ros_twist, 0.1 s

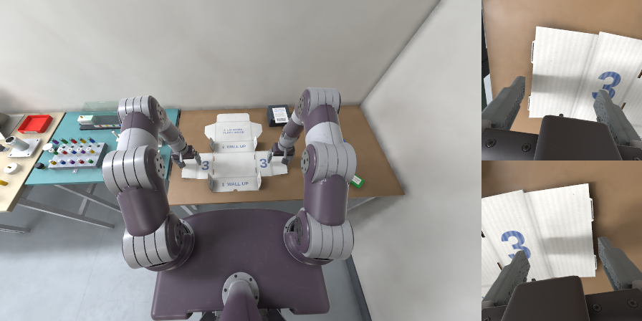R 464 -214 41, -1 5 -100, 1 -100 -5, 94. L 462 247 43, -1 -6 -100, 1 -100 6, 94. Base. Camera 9 -2 849, 49 -2 -87, -3 -100 0

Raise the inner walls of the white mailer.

right_twist: {linear: {x: 0.000, y: 0.017, z: -0.064}, angular: {x: 0.00, y: 0.00, z: 0.00}}
right_gripper: {position: 0.094}
left_twist: {linear: {x: 0.005, y: -0.017, z: -0.064}, angular: {x: 0.00, y: 0.00, z: 0.00}}
left_gripper: {position: 0.094}
cmd_vel: {linear: {x: 0.000, y: 0.000}, angular: {z: 0.00}}
